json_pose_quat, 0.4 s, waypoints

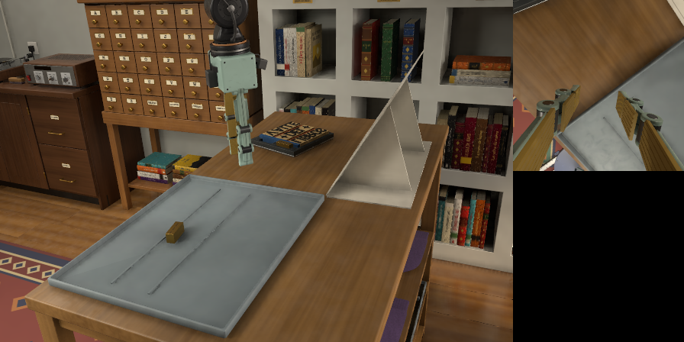R 550 -586 92, 3 -1 -100, -73 -69 -1, 66. Camera -442 -1117 533, 82 40 -41, 42 -91 -6
{"arm": {"position": [0.550, -0.586, 0.092], "rotation": [0.000, 0.919, -0.395, 0.014], "gripper": 0.066}}

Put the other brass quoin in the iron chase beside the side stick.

{"arm": {"position": [0.427, -0.577, 0.090], "rotation": [-0.001, 0.860, -0.510, 0.002]}}
